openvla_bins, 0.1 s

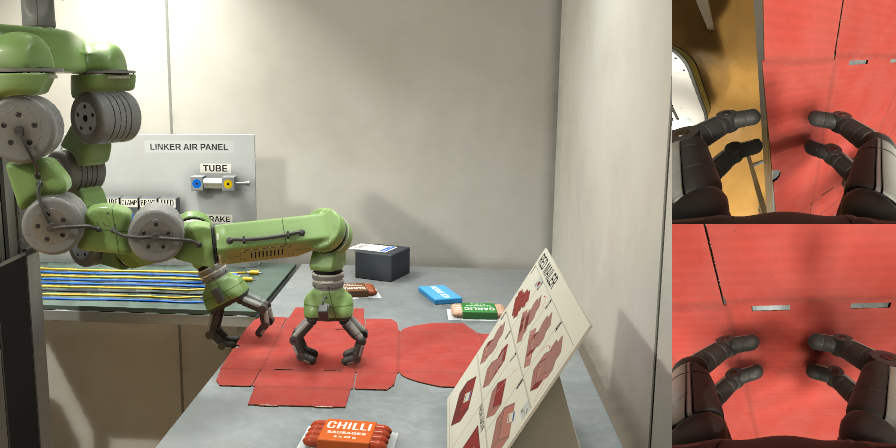R -12 264 1570, 2 98 18, -100 0 9, 47, tips 18 -32 130, 18 32 129, -18 32 130, -18 -32 130. L -178 243 1720, 46 88 10, 88 -43 -20, 47, tips 18 31 130, 18 -31 131, -18 -31 131, -18 31 131. Base. Camera 531, -1 -98 -17

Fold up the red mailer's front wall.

128 129 128 128 128 128 95 128 128 128 128 128 128 128 128 128 128 128 128 131 128 128 128 128 128 94 128 128 128 128 128 128 128 128 128 128 128 128 128 128 128
